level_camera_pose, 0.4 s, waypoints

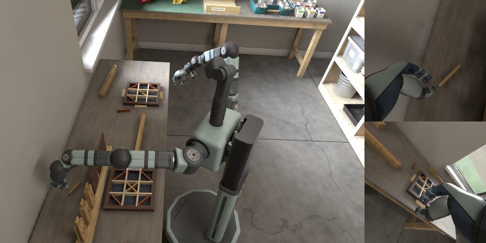R 50 1076 1458, 0 100 0, -99 0 17, 16, tips 13 25 104, 20 54 105, 6 54 105, -8 34 55. L -492 1207 755, 27 95 -14, 84 -30 -45, 17, tips 12 -24 104, 20 -54 105, 5 -54 105, -8 -34 56. Base. Camera 1277, 5 69 72, 100 -7 0
R513769614500600500401500517016t500500500i500500500m500500500r500500500 L377802439527595486584470455017t500500500i500500500m500500500r500500500 B500500500

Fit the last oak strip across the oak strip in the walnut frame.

R513769614500600500401500517015i500499500 L382813443527595487584470455018r500501499
